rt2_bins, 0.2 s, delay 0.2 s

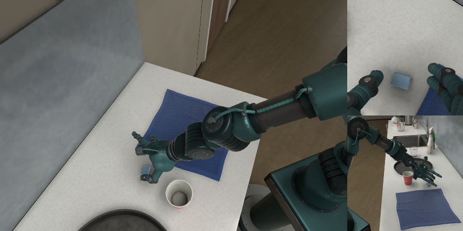R 605 -250 66, 62 -28 -73, -23 -96 18, 64, tips 0 -41 145, 35 98 133, 12 40 147, -12 41 147, -35 98 133. Camera 593 38 725, -18 -54 -82, -94 35 -2

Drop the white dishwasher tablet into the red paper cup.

0 128 128 128 128 128 128 123 128 129 128 128 128 128 128 128 128 128 128 128 128 128 128
